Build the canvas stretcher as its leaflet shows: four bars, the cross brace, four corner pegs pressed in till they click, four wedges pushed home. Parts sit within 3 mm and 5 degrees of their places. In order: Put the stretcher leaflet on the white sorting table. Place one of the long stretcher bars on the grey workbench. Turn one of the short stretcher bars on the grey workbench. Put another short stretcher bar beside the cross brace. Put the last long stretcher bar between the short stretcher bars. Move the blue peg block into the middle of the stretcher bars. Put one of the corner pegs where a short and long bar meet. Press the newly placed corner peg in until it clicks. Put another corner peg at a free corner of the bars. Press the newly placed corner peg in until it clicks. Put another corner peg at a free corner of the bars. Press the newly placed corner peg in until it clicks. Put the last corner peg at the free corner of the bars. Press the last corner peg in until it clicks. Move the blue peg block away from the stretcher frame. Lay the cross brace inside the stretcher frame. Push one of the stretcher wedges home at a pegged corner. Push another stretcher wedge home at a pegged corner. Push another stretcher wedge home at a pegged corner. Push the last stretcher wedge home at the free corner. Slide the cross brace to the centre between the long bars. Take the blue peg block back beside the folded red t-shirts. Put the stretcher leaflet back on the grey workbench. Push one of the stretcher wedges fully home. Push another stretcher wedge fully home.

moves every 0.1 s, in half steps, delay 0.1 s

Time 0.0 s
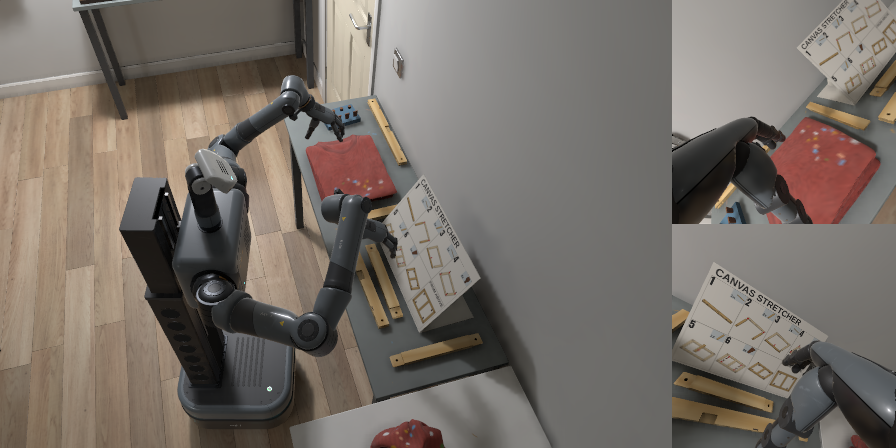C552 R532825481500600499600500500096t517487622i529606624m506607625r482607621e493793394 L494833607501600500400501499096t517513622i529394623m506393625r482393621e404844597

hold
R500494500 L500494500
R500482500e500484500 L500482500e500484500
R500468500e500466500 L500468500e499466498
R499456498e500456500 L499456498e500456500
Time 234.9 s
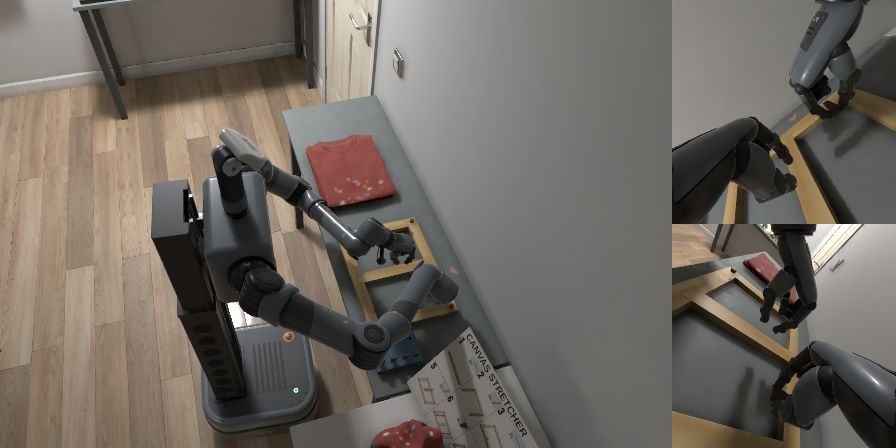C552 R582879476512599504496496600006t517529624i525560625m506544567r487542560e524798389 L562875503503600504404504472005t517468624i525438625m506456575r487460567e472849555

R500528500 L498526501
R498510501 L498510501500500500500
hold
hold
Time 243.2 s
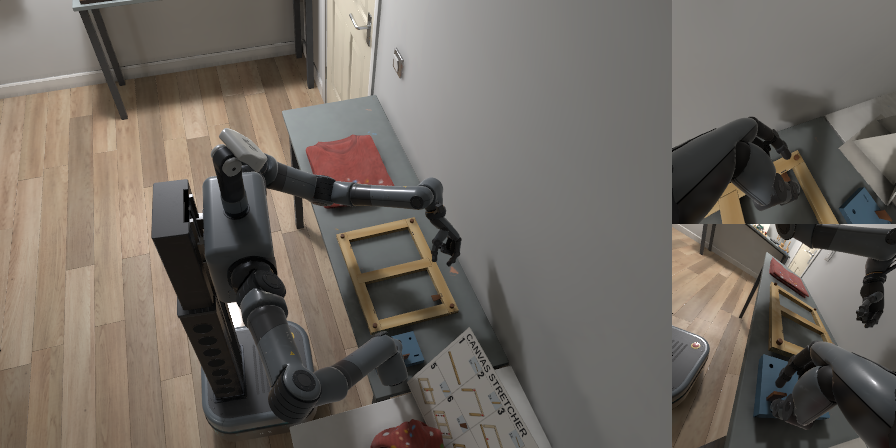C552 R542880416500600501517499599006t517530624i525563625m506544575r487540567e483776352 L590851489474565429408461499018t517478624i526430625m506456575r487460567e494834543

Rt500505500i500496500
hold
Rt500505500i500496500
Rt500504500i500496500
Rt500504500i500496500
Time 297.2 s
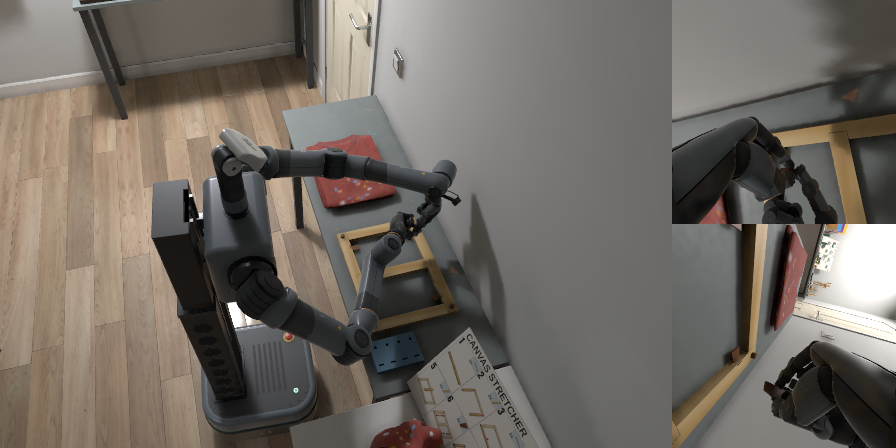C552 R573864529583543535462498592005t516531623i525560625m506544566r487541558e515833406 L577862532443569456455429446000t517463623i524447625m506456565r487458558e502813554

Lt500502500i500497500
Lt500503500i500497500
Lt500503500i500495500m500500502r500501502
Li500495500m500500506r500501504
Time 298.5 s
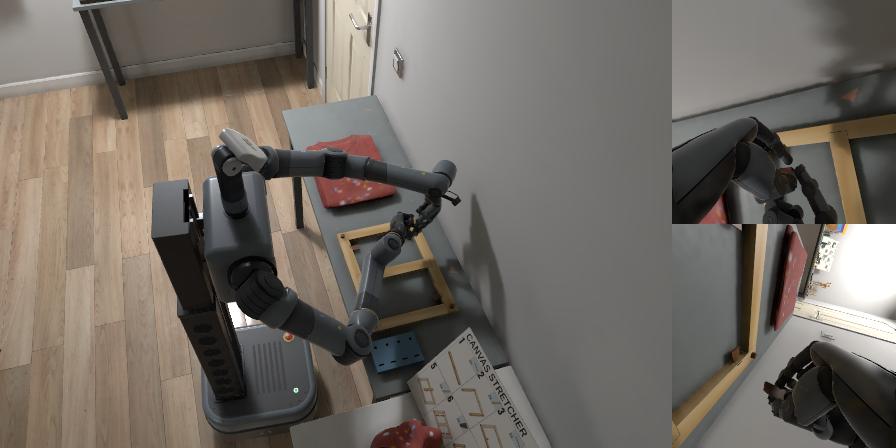C552 R573864528583543535462498592005t516531623i525560625m506545563r486543556e515833407 L577862532443569456455429446005t517469624i525439625m506457575r487460567e502813554

R475522470498502505500 L504492505
R471518445496506515500 L514478511
R472512434495508522500 L505478502504502494500e499488512
R476510434496508524500 L477494478509506485500
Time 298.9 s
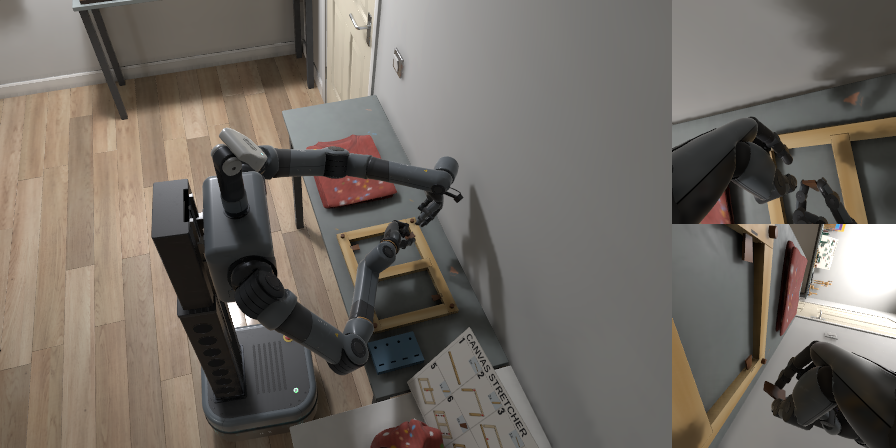C552 R567868520581550532465497594005t516531623i525560625m506545563r486543556e513834400 L579859533444570456455429446005t517469624i525439625m506457575r487460567e503811553

R478506437496508524500 L450510463511508482500
R473504431495510527500 L433514454514508478500
R471506421492512530500 L421518442517510475500
R471506412493512532500 L411522431518512472500
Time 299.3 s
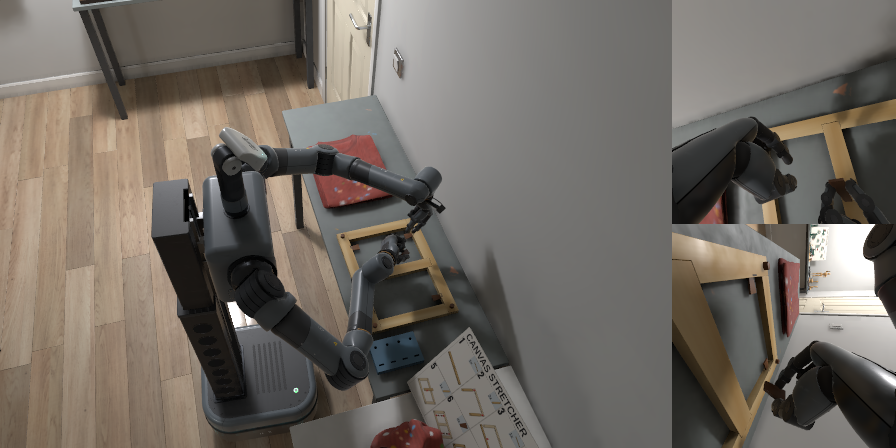C552 R561870504571566524472494596005t516531623i525560625m506545563r486543556e512826387 L568862525453582467441443442005t517469624i525439625m506457575r487460567e494819563

R473506411495510533500 L410520429517512470500
R471508412495510533500t504510498 L412520432517512470500e459530521
R472508414495512533500 L412522432517514470500
R472508414496512535500 L412524432515514471500
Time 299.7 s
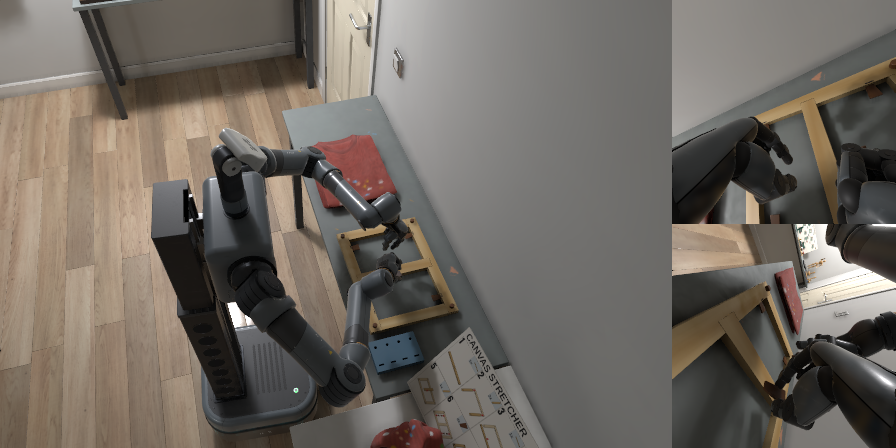C552 R554872484555582516482493598005t517531623i525560625m506545563r486543556e509813373 L549867511473595484425468442005t517469624i525439625m506457575r487460567e483829570

R474508413498512534500e478416457 L413524434513512470500
R479522430497510528500e482440471 L414526436513510470500
R488540455498506519500 L420528440514510472500
R494548477 L446536459509508481500
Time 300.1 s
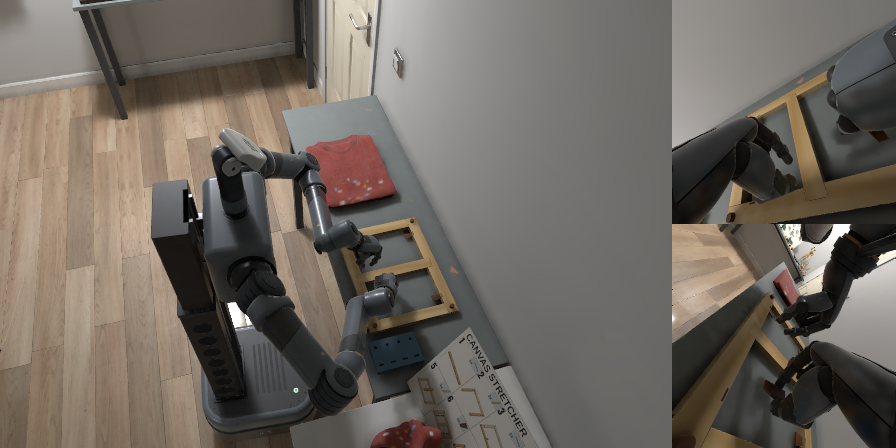C552 R548876468537592511492491599005t518531623i525560625m506545563r486543556e504798363 L530873496495600496416494447005t517469624i525439625m506457575r487460567e477835569

R498546492499502503500 L479544483503504492500
R501532502 L497536497e497504499
R503514501 L500516500501500502500
Rt501510497
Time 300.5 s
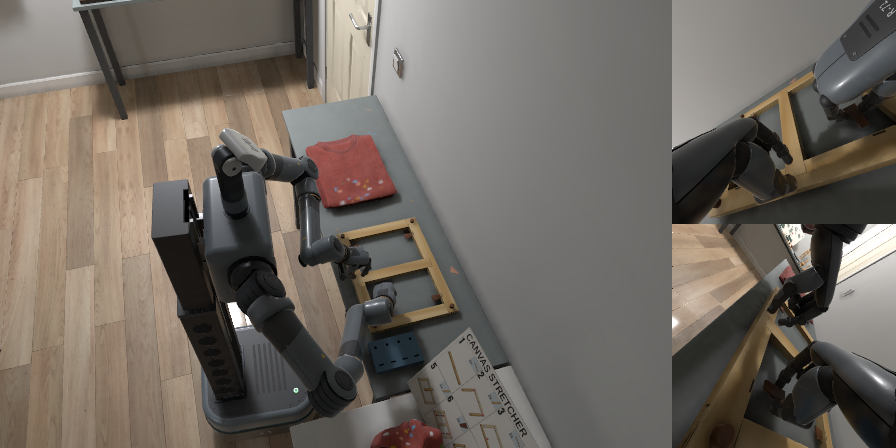C552 R548885466535593510493491599005t518531624i525560625m506545563r486543556e503802363 L526880493501600499414501449005t517469624i525439625m506457575r487460567e476838567

hold
hold
hold
R497506493504498498500 L500510500502500499500
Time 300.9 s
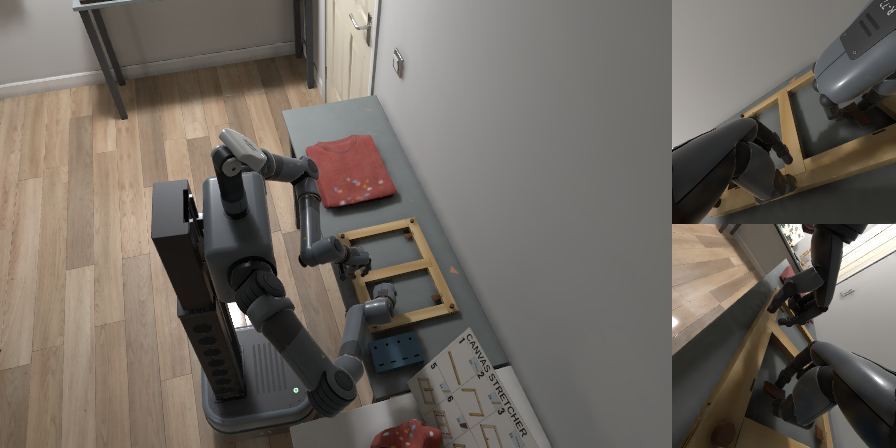C552 R548885466535593510493492599005t517531623i525560625m506545563r486543556e503802363 L526880493501600500414501449005t517469624i525439625m506457575r487460567e476838567

R493512485507498497500 L502520499504502500500
R493514485507498497500 L501520497
R494514492 L501514497
hold
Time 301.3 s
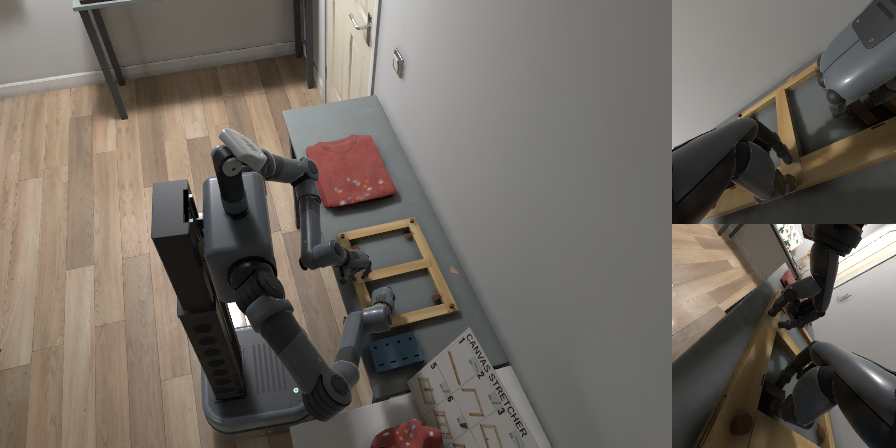C552 R547887463536592515492488599005t517531623i525560625m506545563r486543556e500804362 L526884492501600502413502450005t516469624i525439625m506457575r487460567e477839566

R496504502 Lt501500500
R496502500
R492500497
R491500495
